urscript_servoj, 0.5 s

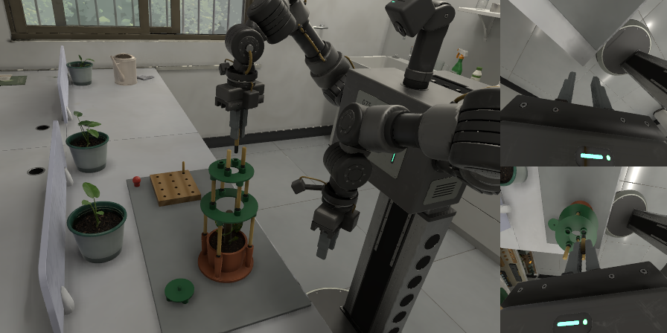R joints 136 6 -115 90 -71 45 62, 503 -68 411, 0 0 -100, -94 -35 0, 9. L joints 123 30 -114 135 -65 15 133, 390 201 247, 0 0 -100, -87 -50 0, 30. Torso joints 707. Base. Camera 814 666 773, -38 -78 -49, -92 39 8
servoj([2.3701, 0.0979, -2.0031, 1.5765, -1.2337, 0.7924, 1.0812]) # right
rq_move(235) # right
servoj([2.1384, 0.5172, -1.9891, 2.3649, -1.1401, 0.2611, 2.3256]) # left
rq_move(186) # left
set_torso([0.707])
set_base([0.000, 0.000, 0.0000])

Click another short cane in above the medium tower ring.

servoj([2.3563, 0.1026, -1.9992, 1.5871, -1.2276, 0.7742, 1.0910]) # right
rq_move(255) # right
servoj([2.1379, 0.5162, -1.9891, 2.3639, -1.1400, 0.2610, 2.3254]) # left
set_base([0.000, 0.000, -0.0001])
